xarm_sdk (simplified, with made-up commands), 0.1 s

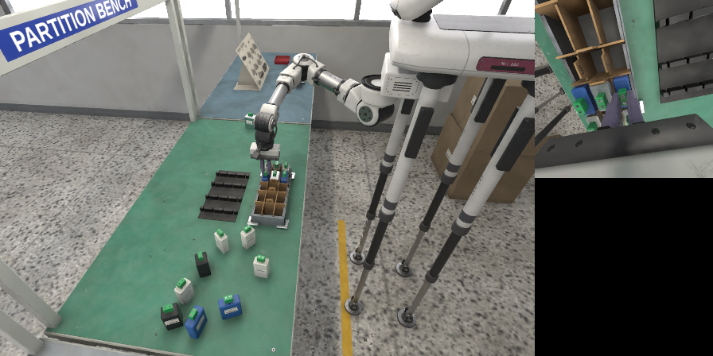R 616 172 96, 0 0 -100, 99 14 0, 12. Base. Camera 320 1067 852, 24 -73 -64, -96 -29 -2
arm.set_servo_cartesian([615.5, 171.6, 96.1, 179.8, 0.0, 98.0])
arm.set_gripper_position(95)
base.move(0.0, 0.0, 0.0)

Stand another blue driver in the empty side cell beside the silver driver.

arm.set_servo_cartesian([615.6, 171.6, 96.2, 179.8, -0.1, 97.9])
arm.set_gripper_position(242)
base.move(-0.2, -0.1, 0.0)
